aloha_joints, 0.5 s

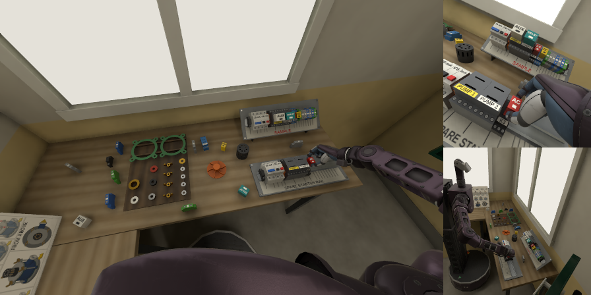R joints 57 70 -90 79 129 -27 -33, 477 -339 88, -9 33 -94, 96 26 0, 14, tips 13 19 104, 13 54 105, 6 38 53, -9 35 47, -18 36 43. Torso joints 716. Base. Camera 122 3 665, 56 5 -83, 8 -100 0
[0.996, 1.222, -1.570, 1.370, 2.258, -0.476, -0.584, 0.17, 0.013, 0.019, 0.104, 0.013, 0.054, 0.105, 0.006, 0.038, 0.053, -0.009, 0.035, 0.047, -0.018, 0.036, 0.043, 0.716, 0.000, 0.000, 0.000]

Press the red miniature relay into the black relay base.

[0.985, 1.201, -1.584, 1.366, 2.234, -0.439, -0.564, 0.00, 0.014, 0.032, 0.101, 0.015, 0.042, 0.102, 0.006, 0.038, 0.053, -0.009, 0.035, 0.047, -0.018, 0.036, 0.043, 0.716, 0.000, 0.000, 0.000]
